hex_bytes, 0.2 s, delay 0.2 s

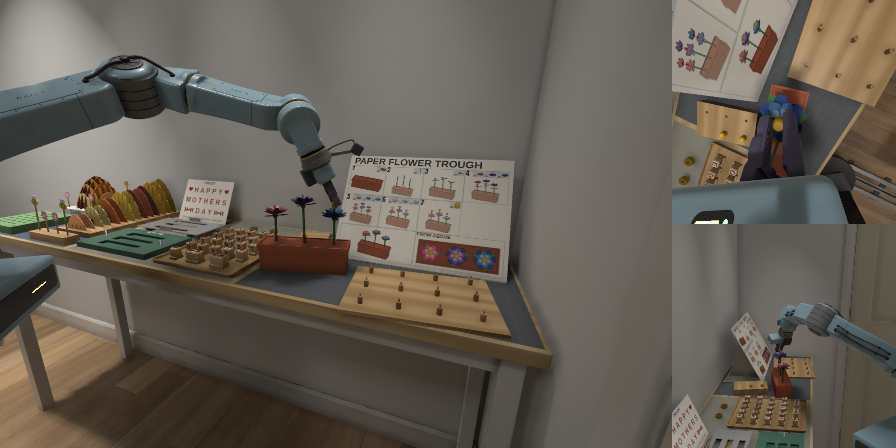R 1 130 688, 43 90 12, 26 0 -96, 12. Camera 1084, 0 26 97, 100 -2 0

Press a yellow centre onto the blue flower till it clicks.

7EA80F82F800800800FE9
